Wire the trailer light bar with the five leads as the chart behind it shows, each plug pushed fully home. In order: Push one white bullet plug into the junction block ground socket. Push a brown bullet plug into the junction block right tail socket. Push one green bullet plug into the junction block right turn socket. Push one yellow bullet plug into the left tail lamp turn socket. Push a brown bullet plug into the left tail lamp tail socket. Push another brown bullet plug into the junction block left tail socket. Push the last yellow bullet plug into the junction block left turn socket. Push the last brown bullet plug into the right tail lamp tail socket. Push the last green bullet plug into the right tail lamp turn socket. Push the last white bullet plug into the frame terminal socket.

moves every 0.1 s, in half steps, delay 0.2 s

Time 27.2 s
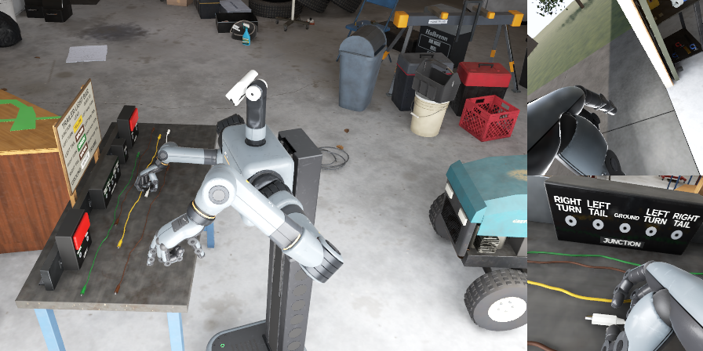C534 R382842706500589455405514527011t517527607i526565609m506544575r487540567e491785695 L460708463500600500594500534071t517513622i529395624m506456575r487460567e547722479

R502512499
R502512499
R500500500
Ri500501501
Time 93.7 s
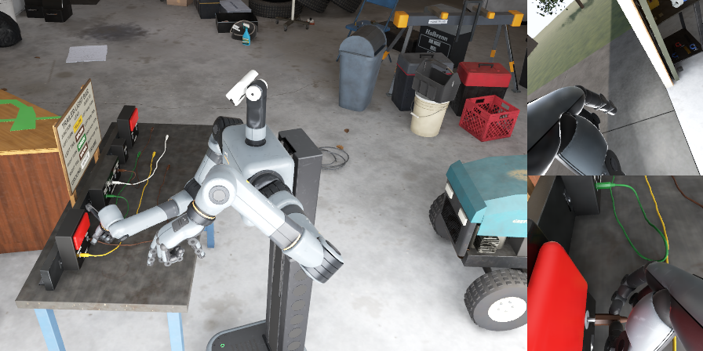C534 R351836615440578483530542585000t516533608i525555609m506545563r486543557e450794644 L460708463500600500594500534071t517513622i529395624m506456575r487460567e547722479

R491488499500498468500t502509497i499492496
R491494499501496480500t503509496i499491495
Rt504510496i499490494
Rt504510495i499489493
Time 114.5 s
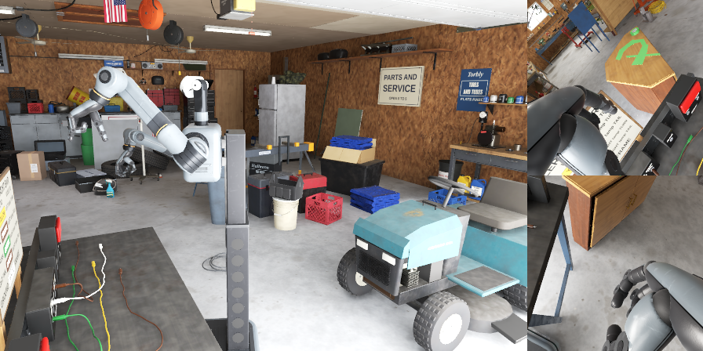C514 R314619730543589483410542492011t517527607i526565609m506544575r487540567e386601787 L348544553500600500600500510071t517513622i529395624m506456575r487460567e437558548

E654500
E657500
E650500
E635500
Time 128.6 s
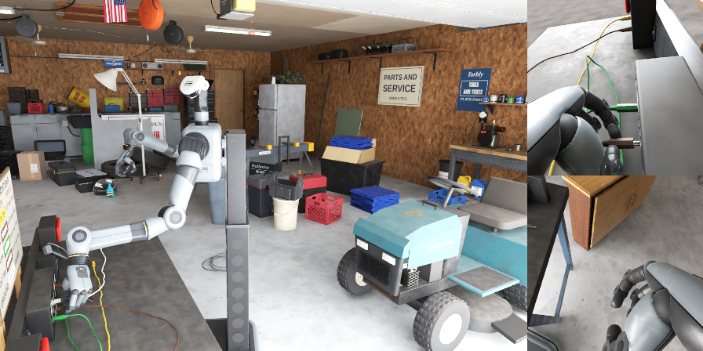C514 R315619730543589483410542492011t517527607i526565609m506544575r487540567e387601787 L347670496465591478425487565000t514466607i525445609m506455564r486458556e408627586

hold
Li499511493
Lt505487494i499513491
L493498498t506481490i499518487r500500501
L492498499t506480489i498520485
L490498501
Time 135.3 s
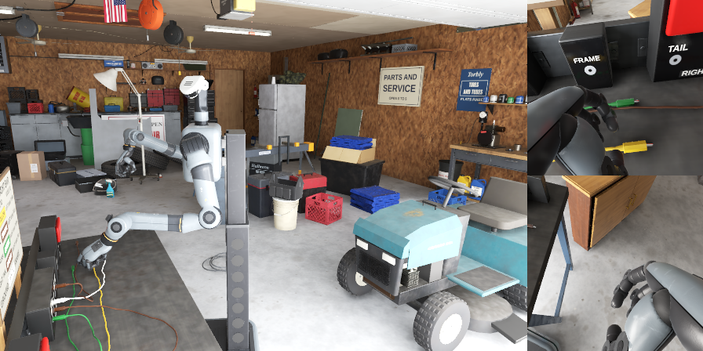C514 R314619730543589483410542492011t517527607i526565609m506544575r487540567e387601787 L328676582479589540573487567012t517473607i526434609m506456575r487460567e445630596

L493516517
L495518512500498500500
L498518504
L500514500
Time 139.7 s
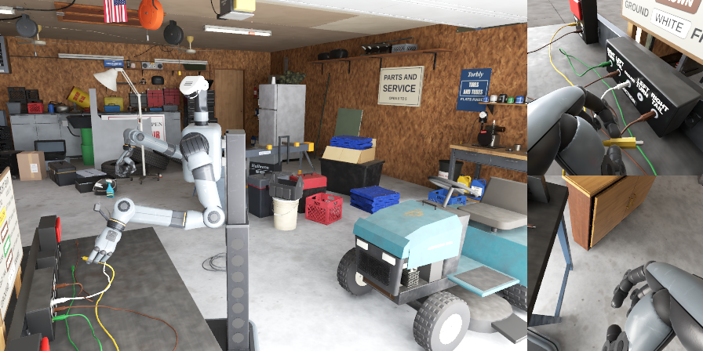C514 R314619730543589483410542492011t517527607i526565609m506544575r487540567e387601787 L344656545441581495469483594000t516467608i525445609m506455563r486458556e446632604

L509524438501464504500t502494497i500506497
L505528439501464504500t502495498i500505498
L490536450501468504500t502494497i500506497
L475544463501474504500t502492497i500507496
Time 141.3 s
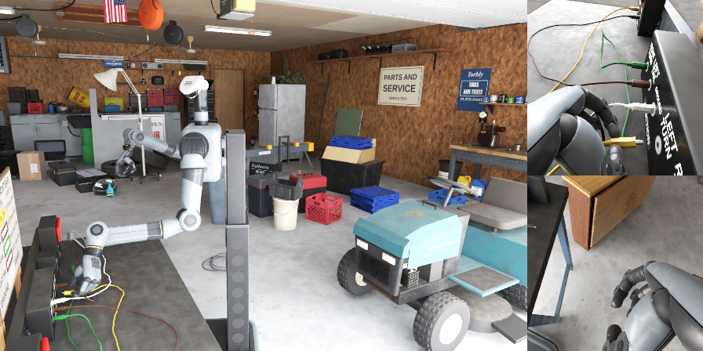C514 R314619730543589483410542492011t517527607i526565609m506544575r487540567e387601787 L339672520446578467428478565000t517467608i525445609m506455563r486457556e422635601

L489502494
L486502494
L488502495
L489502494e494496490
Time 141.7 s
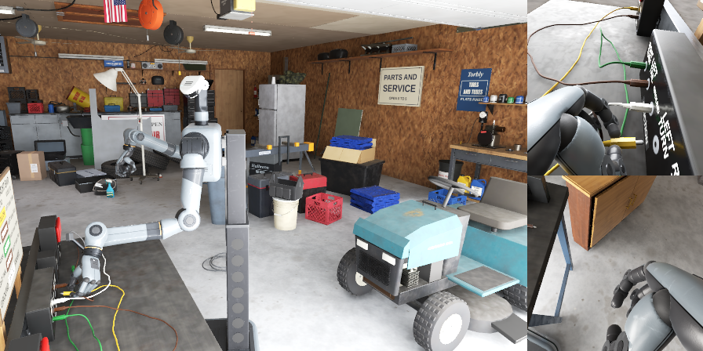C514 R314619730543589483410542492011t517527607i526565609m506544575r487540567e387601787 L338673520446578467428478565000t517467608i525445609m506455563r486457556e421634601

L490500495e494496487
L490498495501500499500
L492496497505502493500
L490488498509502484500t502494497
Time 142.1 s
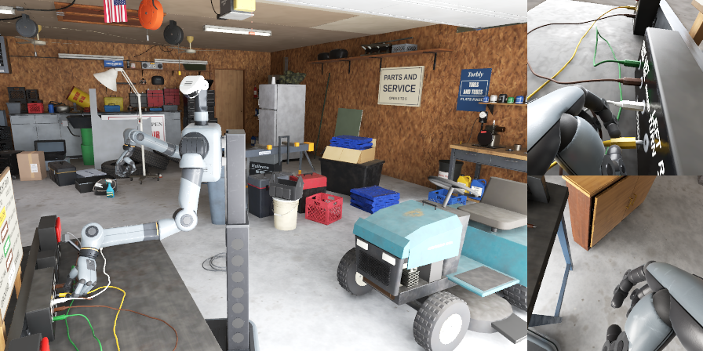C514 R314619730543589483410542492011t517527607i526565609m506544575r487540567e387601787 L336673518446577467428478565000t517467608i525445609m506455563r486457556e419634599

L490484498513502475500t502493497i499506497
L489484497514504471500t502492497i499507496
L490488495511504474500t503491496i499509495
L490494495508502485500t503490496
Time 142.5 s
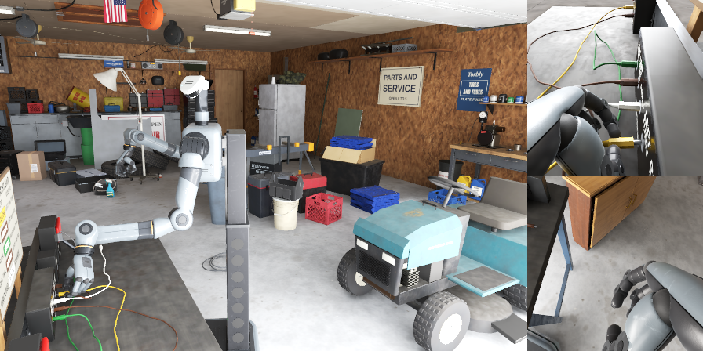C514 R315618730543589483409542492011t517527607i526565609m506544575r487540567e387601787 L335672518455585472426482564000t515466607i525445609m506455563r486457556e413632596

L490498498t504490496i499510494
L492498497500500500500
hold
hold
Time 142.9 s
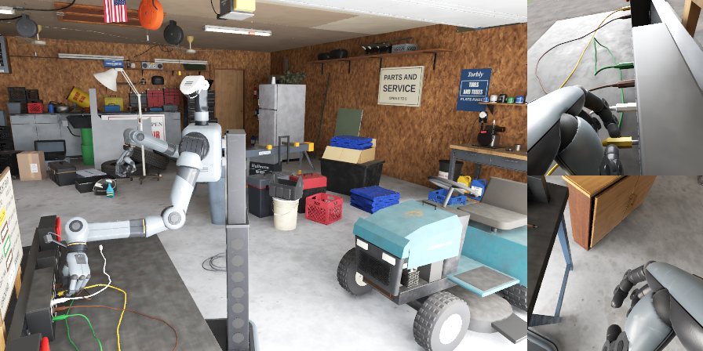C514 R315619730543589483410542492011t517527607i526565609m506544575r487540567e387601787 L335670518466591478425487564000t514465607i525444609m506455563r486457556e408630593

L494500500
L499498501
L499496501
L497492500
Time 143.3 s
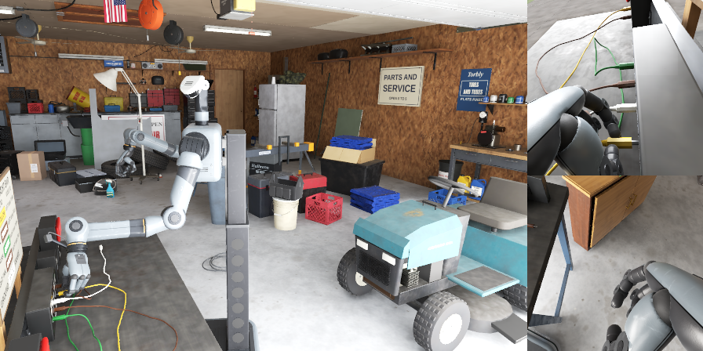C514 R315619730543589483410542492011t517527607i526565609m506544575r487540567e387601787 L335670518466591478424487564000t514465607i525445609m506455563r486457556e408630593

L496496498
L492500497
hold
hold
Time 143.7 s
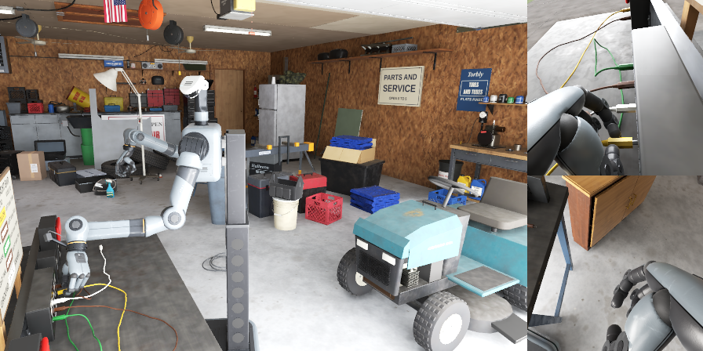C514 R314619730543589483410542492011t517527607i526565609m506544575r487540567e387601787 L335669518466591478425487564000t514465607i525445609m506455563r486457556e408630593

hold
L493498498t505485492i499515490m500500501r500501500
L490498498t506481490i499519487
Lt506480489
L490498501i499520486m500500499
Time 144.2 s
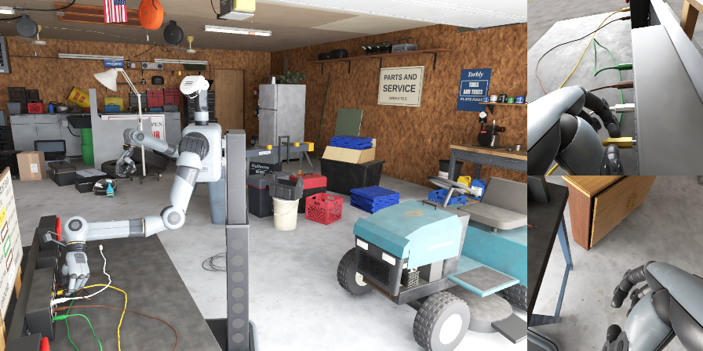C514 R315619730543589483410542492011t517527607i526565609m506544575r487540567e387601787 L335670518466591478424487564000t514465607i525445609m506455563r486457556e407630593

L487496501
L483496502
L480496499
L477496499
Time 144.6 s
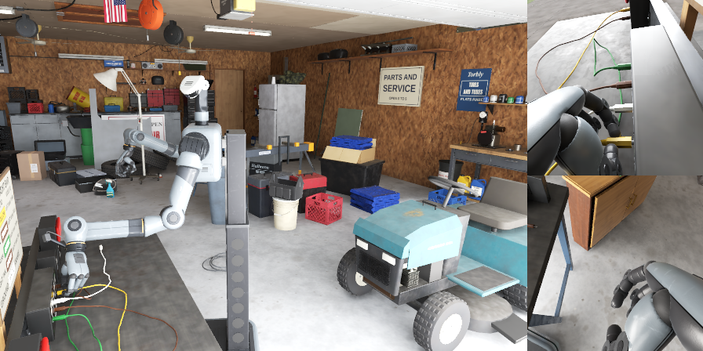C514 R315618729543589483410542492011t517527607i526565609m506544575r487540567e386601787 L334670518466591478424487564000t513464607i525444610m506455563r486458556e407629593

L476496500
R496502501 L473496500
R496502501 L473494500
L476492500
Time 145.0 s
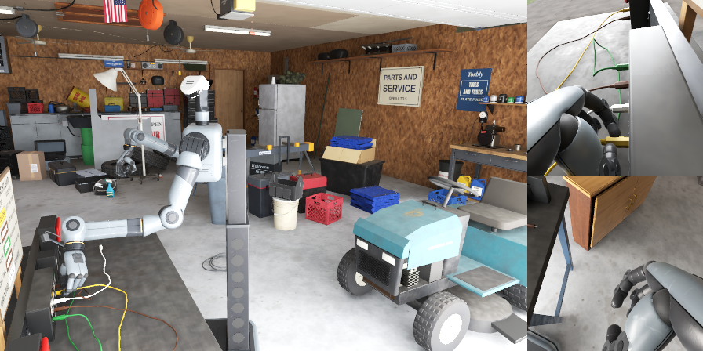C514 R315618729542589483409542492011t517527607i526565609m506544575r487540567e386601786 L333669517466592478424487563000t512463606i525444610m506455563r486458556e405629593

L477496501
L477500501
L479500500
L479496500
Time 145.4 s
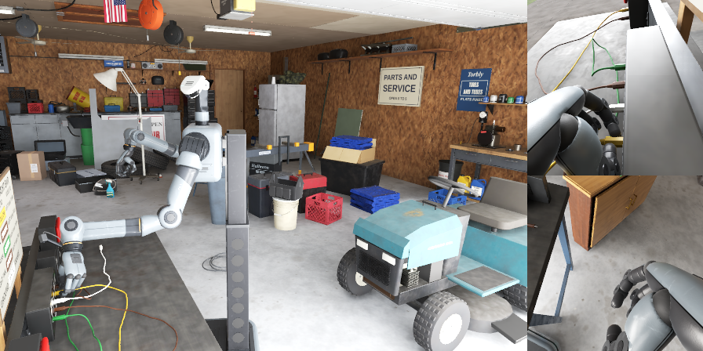C514 R315618729542589483409542492011t517527607i526565609m506544575r487540567e387601787 L332670517467592478424487563000t512462606i525444610m506455563r486458556e404628592

hold
L479496500
L480496502
hold
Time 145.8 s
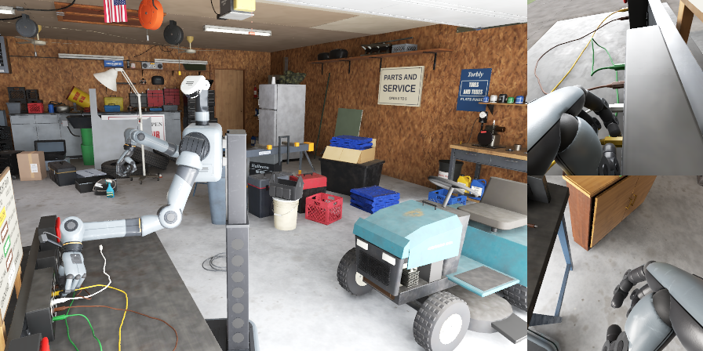C514 R315618730542589483409542492011t517527607i526565609m506544575r487540567e387601787 L332670517466592478424487563000t512462606i525444610m506455563r486458556e404628592

L482496500
L486496502
L491496502
R494502500 L497498503
L501498504t507486493i499517489
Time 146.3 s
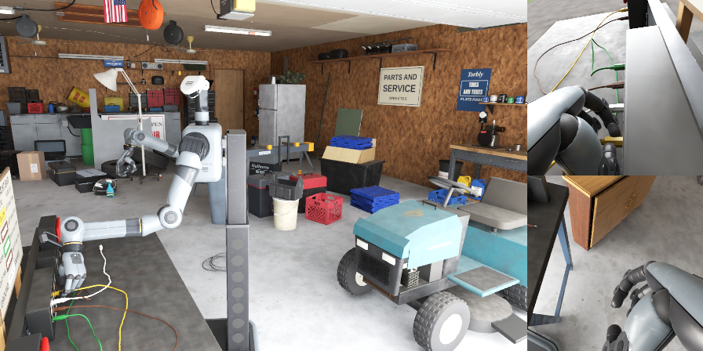C514 R315618730542589483409542492011t517527607i526565609m506544575r487540567e387601787 L332670517466591478424487564000t512462606i525444610m506455563r486458556e404629592

L500498503t502495498i499506497
L499500501t499500500i500499500
R500500500 L499500499t499501500
L501498499t500502500i500499500
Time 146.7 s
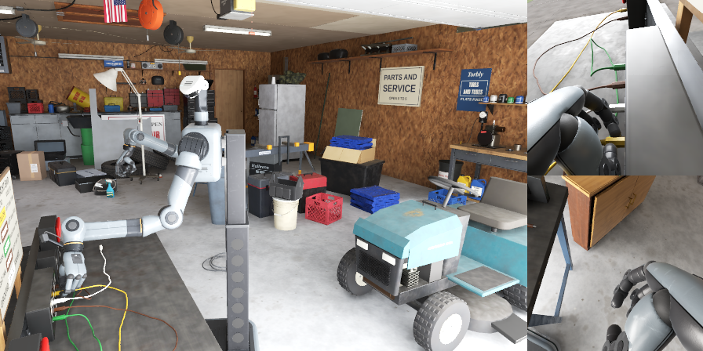C514 R315618730543589483410542492011t517527607i526565609m506544575r487540567e387601787 L333670517465591478425487564000t512463607i525443610m506455563r486458556e405629593

R497500497 L506488500499504501500t500503499i500498499
L512476505498508504500
L519468507498512507500t502507500i501493499m500501504r500501503
L521464508497516508500t504507501m500502507r500501505e549510501
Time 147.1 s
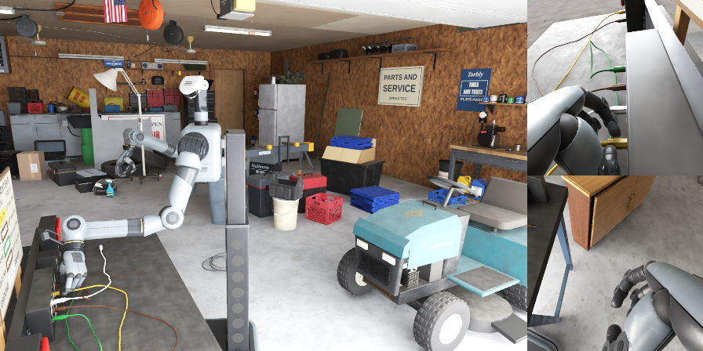C514 R314619730543589483410542492011t517527607i526565609m506544575r487540567e387601787 L333668517464591478426487566001t511465606i525441610m506455563r486458556e406629593

L523462511497524511500t504506501m500502507r500501505
L523460517496530514500t503503501m500500506r500501506
L517462531496532514500m500499505r500501505
R501500501 L506468546495534512500t501500500
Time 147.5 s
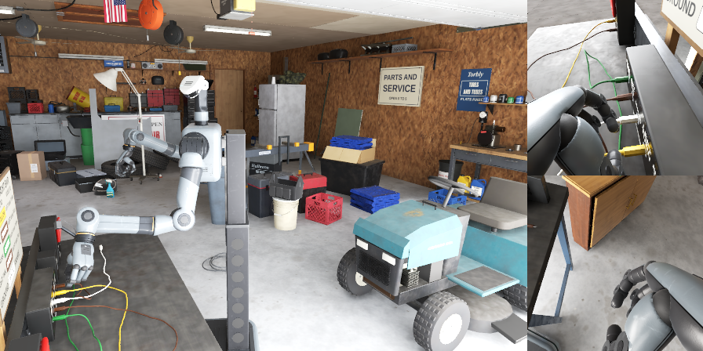C514 R314618729543589483410542492011t517527607i526565609m506544575r487540567e386601786 L338660519455587482438483577010t515472607i526435609m506457570r487459562e417632594

L490480567495536507500t501500500r500500502
L478490587499536501500m500500501e539504516
L470496593499536499500e530502513
R500500500 L467500596499534499500e522502515
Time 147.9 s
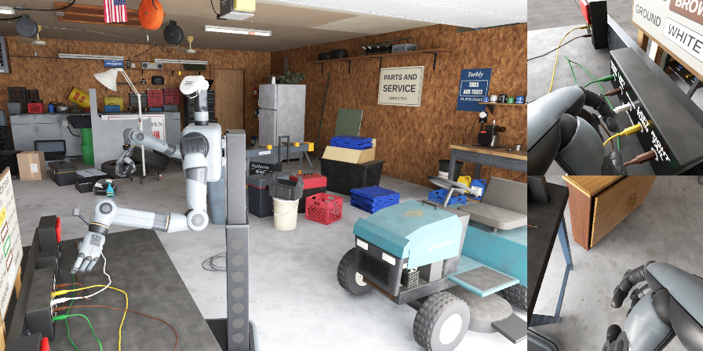C514 R314618729543589483410542492011t517527607i526565609m506544575r487540567e386601786 L338654532445584493461482590011t517473607i526434609m506456574r487460566e430634598

L466502597499534499500e515502514
L467502599497534497500e511502512
L464502598500534497500e505502509
L463504597500534497500e500502506
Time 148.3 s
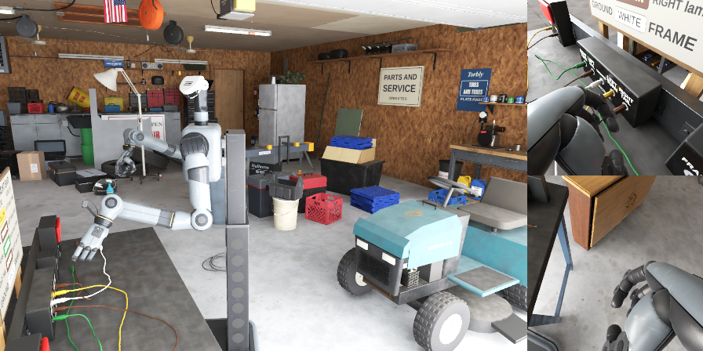C514 R314619730543589483410542492011t517527607i526565609m506544575r487540567e387601787 L330654554447584506486484598011t517473607i526434609m506457575r487460566e435634601

L463506597499534499500e496502504
L462508595499534499500e490502504
L460510594499532499500e483502505
L459512595500532497500e477502504
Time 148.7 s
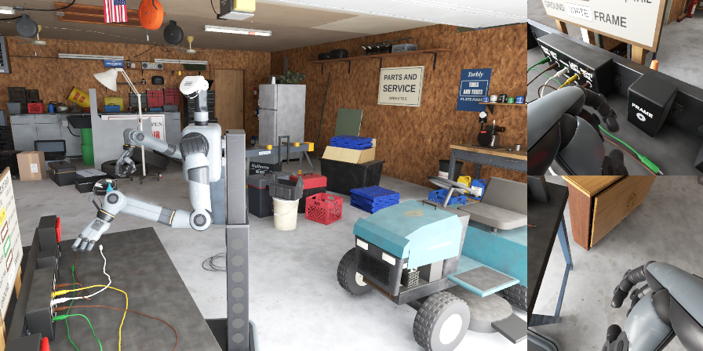C514 R314619730543589483410542492011t517527607i526565609m506544575r487540567e387601787 L322655576452586518511486598011t517473607i526434609m506457575r487460566e435635603

L459512595500532497500e473502503
L458514594499532499500e467502502
L458516594499530499500e464502505
L455516594499530499500e458502507
